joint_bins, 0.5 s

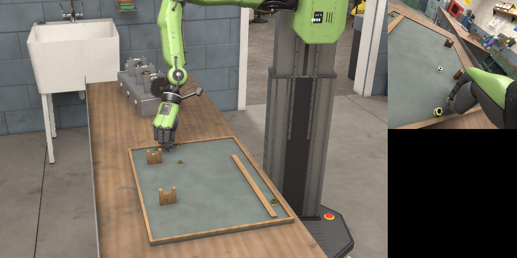R joints -58 103 97 -19 120, 407 -520 884, 0 0 -100, 94 -35 0, 1, tips 15 34 124, 16 57 125, 7 44 71, -10 40 62. Torso joints 760. Base. Camera 1707 -411 1562, -90 -2 -43, -2 100 -1

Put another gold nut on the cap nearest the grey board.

128 128 128 128 128 1 128 128 128 128 128 128 128 128 125 128 129 126 134 128 128 128
